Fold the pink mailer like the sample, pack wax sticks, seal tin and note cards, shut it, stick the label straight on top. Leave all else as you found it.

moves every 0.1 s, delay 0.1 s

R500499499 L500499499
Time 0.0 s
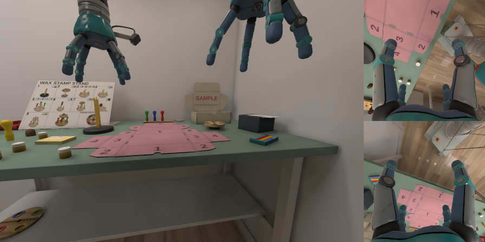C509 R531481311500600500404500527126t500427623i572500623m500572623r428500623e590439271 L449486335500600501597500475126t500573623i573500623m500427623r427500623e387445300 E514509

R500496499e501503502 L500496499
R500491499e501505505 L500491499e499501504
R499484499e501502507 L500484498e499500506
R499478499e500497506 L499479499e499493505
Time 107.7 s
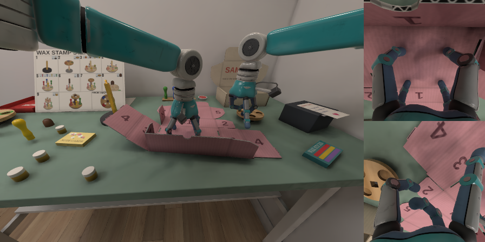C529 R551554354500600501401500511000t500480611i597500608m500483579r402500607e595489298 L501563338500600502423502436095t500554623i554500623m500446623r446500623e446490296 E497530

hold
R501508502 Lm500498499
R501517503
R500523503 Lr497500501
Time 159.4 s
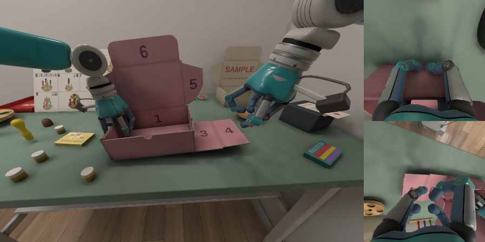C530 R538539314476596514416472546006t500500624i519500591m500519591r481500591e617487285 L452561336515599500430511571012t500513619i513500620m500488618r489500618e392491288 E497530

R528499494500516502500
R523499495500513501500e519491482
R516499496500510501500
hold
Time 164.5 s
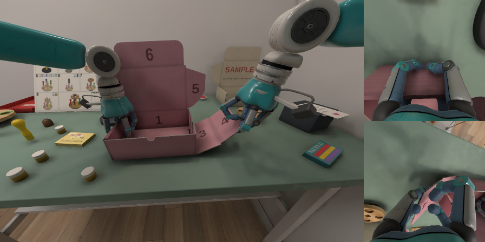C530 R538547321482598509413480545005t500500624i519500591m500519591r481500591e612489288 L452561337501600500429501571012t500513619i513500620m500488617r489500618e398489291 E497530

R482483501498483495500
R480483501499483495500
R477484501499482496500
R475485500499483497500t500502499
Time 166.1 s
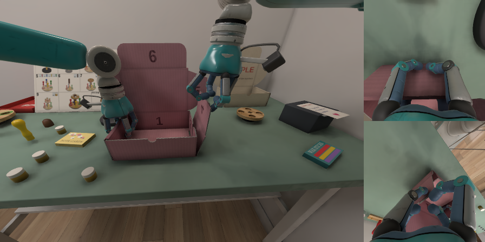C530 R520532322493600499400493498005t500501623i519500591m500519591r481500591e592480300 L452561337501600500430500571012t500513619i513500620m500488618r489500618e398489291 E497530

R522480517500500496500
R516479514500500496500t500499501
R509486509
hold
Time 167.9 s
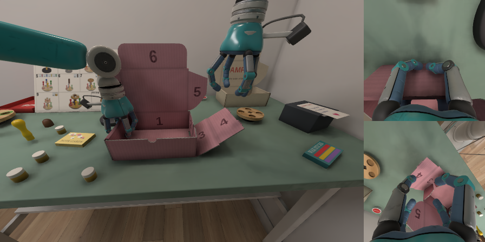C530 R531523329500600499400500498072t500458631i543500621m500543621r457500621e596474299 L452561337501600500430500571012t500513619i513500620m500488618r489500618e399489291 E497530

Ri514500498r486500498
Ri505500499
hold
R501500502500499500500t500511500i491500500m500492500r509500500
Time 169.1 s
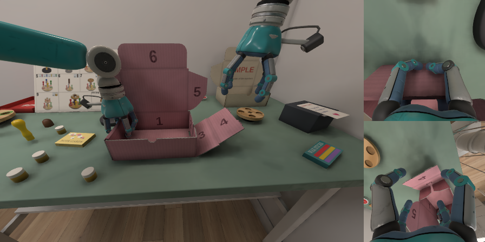C530 R538524330491600501405492471091t500446623i550500624m500551624r452500623e607476294 L452561337501600500430500571012t500513619i513500620m500488618r489500618e399489291 E497530

R514504504501485506500t500508500i490500500m500490500r505500500e516503490
R512508504502485508500t500509500i495500500m500495500r504500500e516505489
R509514505503486509500t500509500i497500500m500496500r502500500
R507518504503487510500t500504499i491500498m500492498r509500498
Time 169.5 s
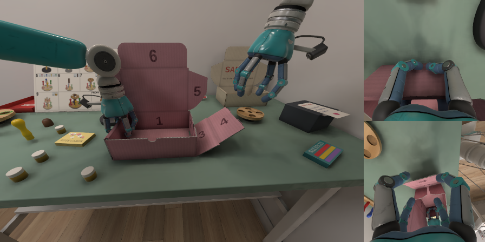C530 R545526331480598500417483447069t500456623i538500624m500538624r462500623e614478289 L452561337501600500430500571012t500513619i513500620m500488618r489500618e398489291 E497530

R506520504503488510500t500513497i478500493m500478493r521500494
R505517504503489509500t500504499i495500499m500495499r504500499
R503513504503492507500t500500501i507500502m500507502r493500502
R502507503502495504500i512500503m500512503
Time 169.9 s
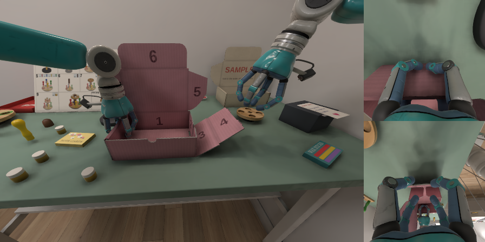C530 R547534332468595500430476433046t500466622i525500620m500526620r475500620e619485284 L452561337501600500430500571012t500513619i513500620m500488618r489500618e398489291 E497530

R501503501
hold
hold
Ri501500500
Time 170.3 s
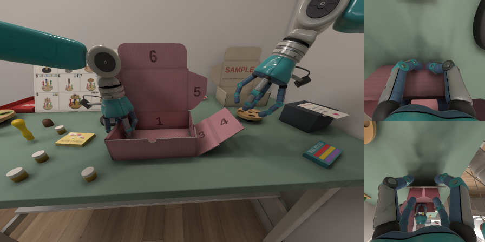C530 R548536333463593500435474428059t500463623i536500623m500536623r464500623e620487283 L452561337501600500430500571012t500513619i513500620m500488618r489500618e398489291 E497530

R500504502
R502513503499499501500
R503523504
R504528505499499500500
R502526504
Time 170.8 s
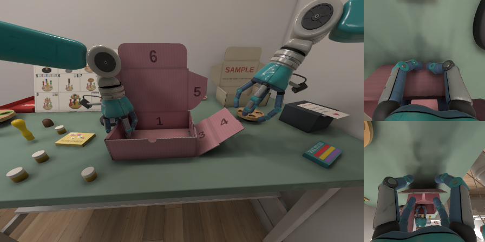C530 R549542334462593499436473428059t500463623i536500623m500536623r464500623e619490283 L452561337501600500430500571012t500513619i513500620m500488618r489500618e399489291 E497530

R497519504500499499500
R489508502
R479494500500499498500
R473486499501500496500
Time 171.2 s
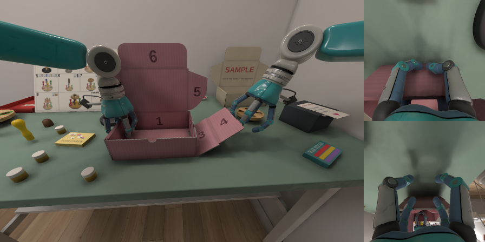C530 R548550335463593498437473427059t500463623i536500623m500536623r464500623e616494284 L452561337501600500430500571012t500513619i513500620m500488618r489500618e398489291 E497530

R472485499501500493500
R471487499500500491500e474488520
R470488499500500490500e471487520
R470489499501500489500
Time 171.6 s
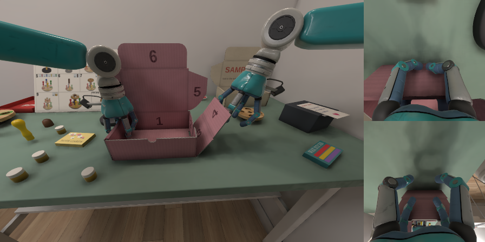C530 R536545334472596498435480427059t500463623i536500623m500536623r464500623e608490291 L452561337501600500430500571012t500513619i513500620m500488618r489500618e398489291 E497530

R469492499501500488500
R469495499500500488500
R469496499500500488500
R472498499501500491500
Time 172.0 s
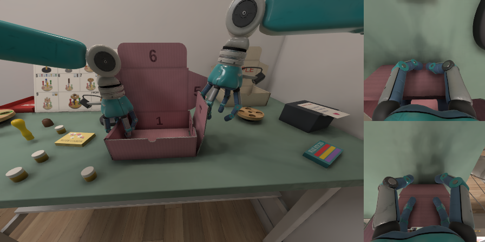C530 R525541334487599499433490427059t500463623i536500623m500536623r464500623e592486299 L452561337501600500430500571012t500513619i513500620m500488618r489500618e398489291 E497530

R474500499501500494500
R478503500500500496500
R480506501r498500499
R482509503
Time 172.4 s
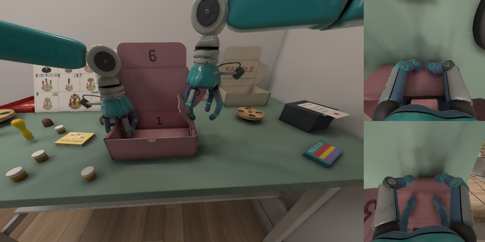C530 R513541334500600500432500427058t500463623i536500623m500535623r466500623e577484303 L452561337501600500430500571012t500513619i513500620m500488618r489500618e398489291 E497530

R486513504m500504501
R490517505r495500501
R494520505m500505501r495500501
R497522505r496500501
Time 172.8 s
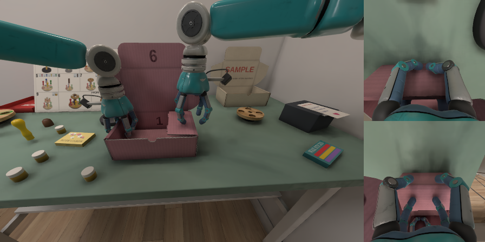C530 R507545335500600500432500427057t500463623i536500623m500534622r465500622e571487303 L452561337501600500430500571012t500513619i513500620m500488618r489500618e398489291 E497530

R499524505r498500501
R501523504m500502501r501500501
R502520503r502500500
R502514502m500499501r503500500
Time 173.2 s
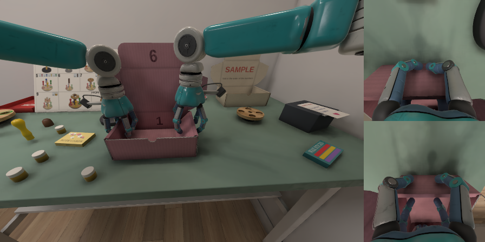C530 R506554337500600499432499427062t500463623i536500623m500539623r461500623e568492302 L452561337501600500430500571012t500513619i513500620m500488618r489500618e399489291 E497530

Rr504500500
Rm500498500
Rm500498500r504500500
Rm500497499
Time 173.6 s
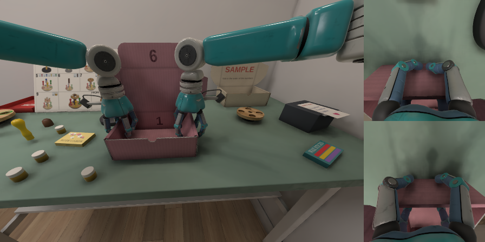C530 R506558337500600500432500427062t500463623i536500623m500539624r462500624e568494302 L452561337501600500430500571012t500513619i513500620m500488618r489500618e399489291 E497530

R501501501t500506500i495500500m500499499r501500500
Rm500499499
R501500501t500506500i495500500
Rt500506500i495500500
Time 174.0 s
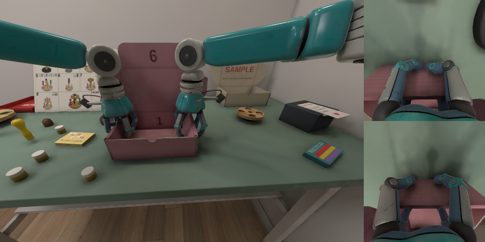C530 R506559337500600500432500427057t500468623i533500623m500538623r462500624e568494302 L452561337501600500430500571012t500513619i513500620m500488618r489500618e399489291 E497530

Rt500506500i495500500
Rt500506500i495500500
Rt500506500i495500500
Rt500501500i495500500
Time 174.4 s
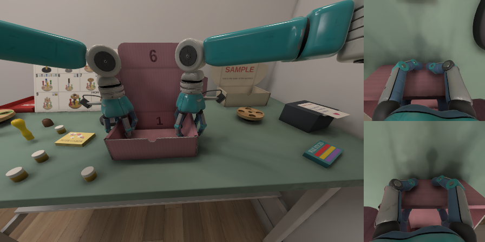C530 R506559337500600500432500427051t500474624i528500623m500538623r462500624e568494302 L452561337501600500430500571012t500513619i513500620m500488618r489500618e399489291 E497530

Ri495500500
Ri495500500
Rt500510496i491500496m500489498r512500497
Rt500522489i473500484m500470489r531500488
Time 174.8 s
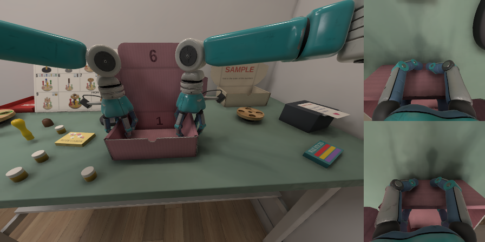C530 R507559337500600500432500427050t500475624i524500624m500538623r462500624e568494302 L452561337501600500430500571012t500513619i513500620m500488618r489500618e398489291 E497530

Rt500531481i461500470m500457477r544500476
Rt500529480i462500469m500462477r539500476
Rm500469482r532500481
R494499499t500522484i467500473m500477486r523500485
